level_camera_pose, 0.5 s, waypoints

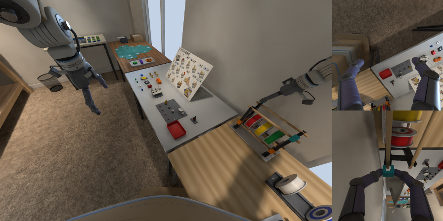R 513 389 428, -17 91 37, -91 0 -42, 19, tips 0 -17 145, 0 19 146. L -255 290 330, 1 99 17, -9 -17 98, 115, tips 0 66 146, 0 -65 146. Base. Camera 1397, 0 74 67, 100 0 0
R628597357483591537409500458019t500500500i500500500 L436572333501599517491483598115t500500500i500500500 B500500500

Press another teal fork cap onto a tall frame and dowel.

R629598357482591537409499458005t500532481i500452466
